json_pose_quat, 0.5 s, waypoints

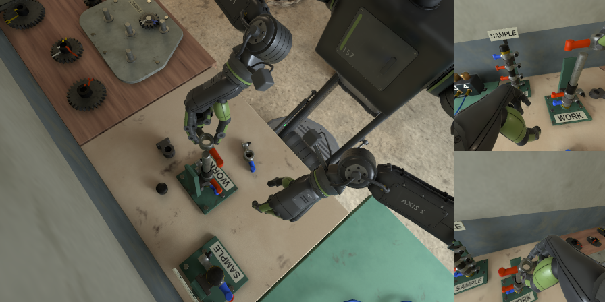R 549 -61 267, 30 39 -87, 79 -62 -1, 14, tips 15 27 124, 15 66 125, 6 45 63, -10 42 56, -22 42 51. L 492 90 137, 11 -47 -88, -98 -21 -1, 30, tips 15 -15 124, 15 -78 125, 6 -43 74, -10 -40 66, -21 -39 60. Camera 688 134 796, -27 -26 -93, -78 62 6
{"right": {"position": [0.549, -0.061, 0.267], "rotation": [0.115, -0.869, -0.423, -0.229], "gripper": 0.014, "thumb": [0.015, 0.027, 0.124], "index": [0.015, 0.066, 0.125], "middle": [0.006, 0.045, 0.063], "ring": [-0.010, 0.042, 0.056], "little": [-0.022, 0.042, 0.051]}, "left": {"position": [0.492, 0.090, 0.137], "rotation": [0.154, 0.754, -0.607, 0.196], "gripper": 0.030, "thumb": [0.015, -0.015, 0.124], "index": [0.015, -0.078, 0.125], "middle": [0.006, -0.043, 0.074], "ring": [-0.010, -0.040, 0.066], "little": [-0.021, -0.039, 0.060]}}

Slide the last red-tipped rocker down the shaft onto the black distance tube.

{"right": {"position": [0.559, -0.045, 0.262], "rotation": [0.115, -0.868, -0.423, -0.231], "gripper": 0.000, "thumb": [0.016, 0.041, 0.120], "index": [0.017, 0.053, 0.121], "ring": [-0.010, 0.043, 0.056]}, "left": {"thumb": [0.015, -0.016, 0.124]}}
